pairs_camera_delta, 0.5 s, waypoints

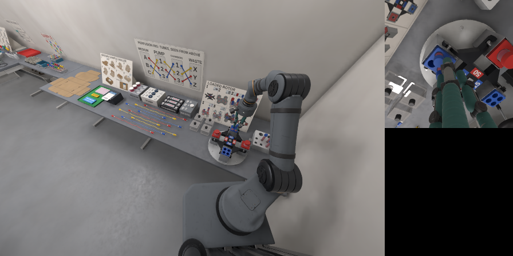R 304 -11 862, -3 63 77, 84 43 -33, 26. Base. Camera 1632, 0 -61 -79

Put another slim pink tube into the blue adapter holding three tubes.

position x=+41 y=-8 z=-27 rotation rx=+0.0 ry=+0.4 rz=-0.3 grip=+3
